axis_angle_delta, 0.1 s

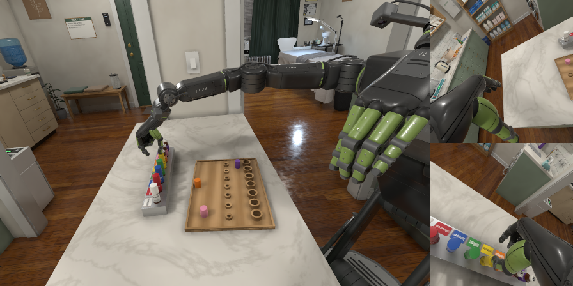R 687 -454 109, -9 5 -99, 91 -41 -10, 18, tips 15 24 124, 15 71 126, 6 43 74, -10 40 66, -21 39 59. L 446 130 336, 0 0 -100, -100 0 0, 96, tips 15 12 123, 21 -106 124, 4 -106 125, -13 -107 122, -28 -104 102. Base. Camera 746 290 511, -33 -81 -48, -91 41 -6

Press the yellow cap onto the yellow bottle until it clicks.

right position: -0.1 -0.1 -1.1; rotation: -0.88 0.47 -0.02 0.4; gripper: 1.8; thumb: 0.0 0.0 0.0; index: 0.0 0.0 0.0; middle: 0.0 0.0 0.0; ring: 0.0 0.0 0.0; little: 0.0 0.0 0.0
left position: 0.1 0.0 -0.1; rotation: 0.65 0.76 -0.02 0.1
base: 0.0 0.0 0.0
